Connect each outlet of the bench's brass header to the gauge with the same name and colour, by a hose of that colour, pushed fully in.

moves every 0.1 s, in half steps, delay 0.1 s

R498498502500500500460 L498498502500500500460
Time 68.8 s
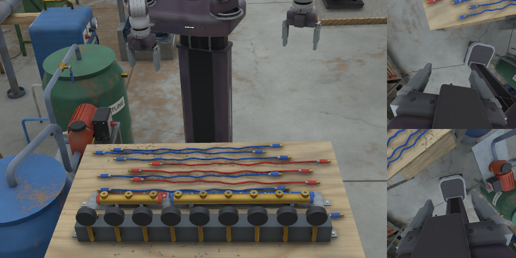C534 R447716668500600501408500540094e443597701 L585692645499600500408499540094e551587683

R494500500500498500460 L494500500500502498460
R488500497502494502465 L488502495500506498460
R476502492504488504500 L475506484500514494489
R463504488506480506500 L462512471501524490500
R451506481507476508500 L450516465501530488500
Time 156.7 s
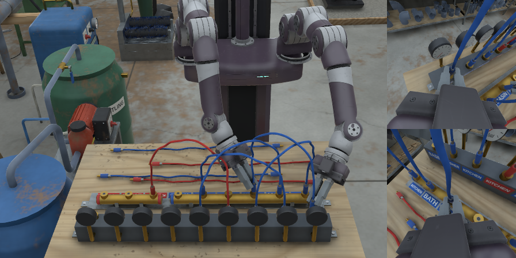C534 R534755539547569445423500436011e501656607 L572745506450561439423500564013e595662591

L498510502
L498510502
L498508502
L498508502
hold
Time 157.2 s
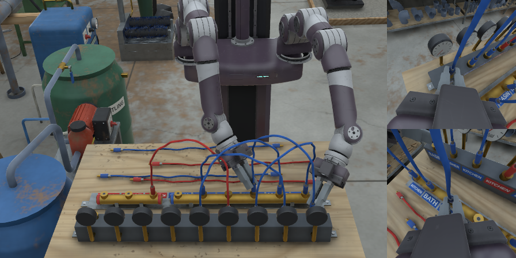C534 R534755539547569445423500436011e501656607 L572748506449561439423500564013e595664591

L498506500500500500500
hold
hold
R498512502502500502500 L498514502502500498500
R498520502504500504500 L498522502504498498500
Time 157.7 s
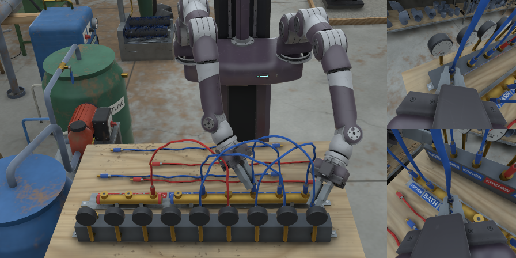C534 R534755539547569445423500436011e501656607 L572748506449560439423501564013e596665591

R498526504506498506500 L498528504506496498500
R496532504506494506500 L498532504506494496500
R496534504506484506500 L498536504508484496500
R496536504506472506500 L498540502510472497500
R496536504506468506500 L498540502510466497500
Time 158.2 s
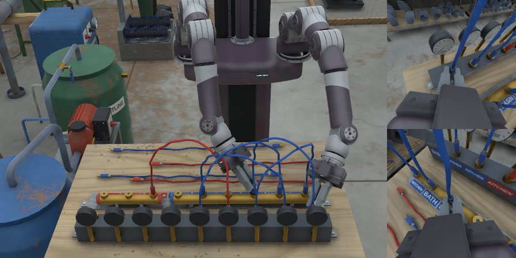C534 R534756539551569449430500429011e500658605 L572750506456560434417501556013e594666591

R496536504506472508500 L498538504510470497500
R496534504506496508500e497516486 L498534504510494497500e490516505
R498532504506522506500 L498534504510520495500
R498532504508532508500 L500534504508532496500
R498528504508528506500 L500534504508530496500
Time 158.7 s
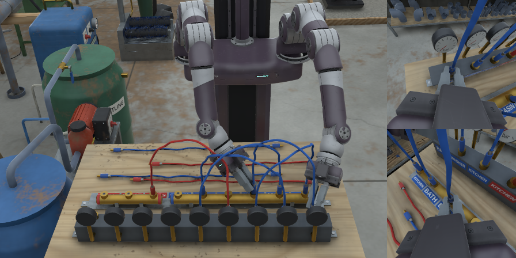C534 R534758539551570450431499428012e500659604 L572751506456561433417501555013e593666592

R498522504508508504500 L498526504506508496500
R496516504506488504500 L498516502504486498500
R496504502502488500500 L496504500502488500500
R498492500498500498500 L496492500500500500500
R498488500 L498488500
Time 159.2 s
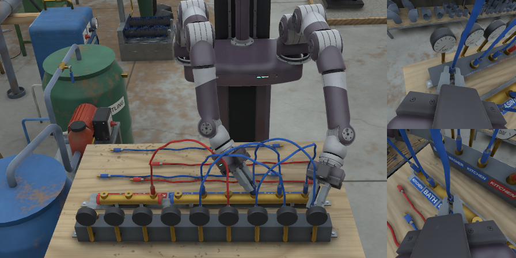C534 R534758539552570451431501428013e499659604 L572751506457561433416501555013e593666593

hold
hold
R498488500498500498518 L498488500496500502518
hold
L498492502498500500500
